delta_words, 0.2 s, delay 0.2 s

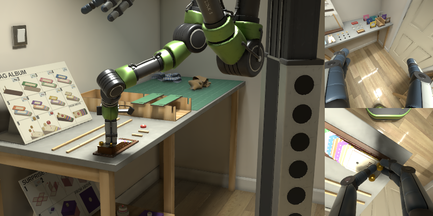R -186 497 1527, -1 100 -1, 19 -1 -98, 7, tips 0 -13 145, 12 11 146, -12 12 147. L -141 24 1007, -73 57 -38, -47 -1 88, 126, tips 0 75 145, 12 -74 147, -12 -74 147. Base. Camera 547, 0 24 97, 100 0 0

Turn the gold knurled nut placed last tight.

R right 1 cw 54 tipright 1 close 7t500504498i500497499m500497499 L right 0 B500500500
